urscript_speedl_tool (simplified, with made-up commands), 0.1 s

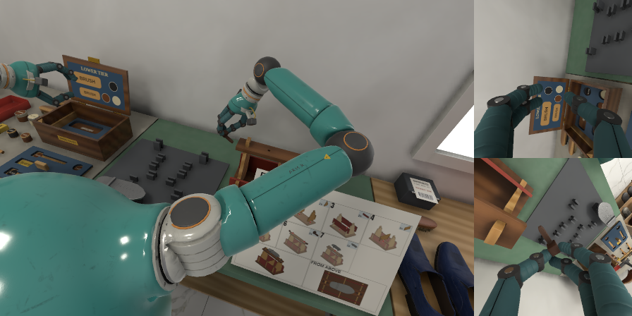R 15 452 649, -39 91 12, -85 -31 -42, 1, tips 0 -10 145, 12 16 147, -12 0 144. L -465 373 687, 42 47 78, -8 87 -48, 32, tips 0 25 145, 12 -24 146, -12 -24 146. Base. Camera 711, 7 66 75, 99 -11 0

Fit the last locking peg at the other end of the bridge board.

right: speedl(in_tool([-0.024, -0.044, -0.051, -0.13, 0.13, -0.64]), a=5)
right: rq_move(255)
right: set_thumb([0.000, 0.000, 0.000])
right: set_index([0.000, 0.000, 0.000])
right: set_middle([0.000, 0.000, 0.000])
left: speedl(in_tool([0.000, 0.000, 0.000, 0.00, 0.00, 0.00]), a=5)
left: rq_move(189)
left: set_thumb([0.000, 0.000, 0.000])
left: set_index([0.000, 0.000, 0.000])
left: set_middle([0.000, 0.000, 0.000])
set_base([0.000, 0.000, 0.00])
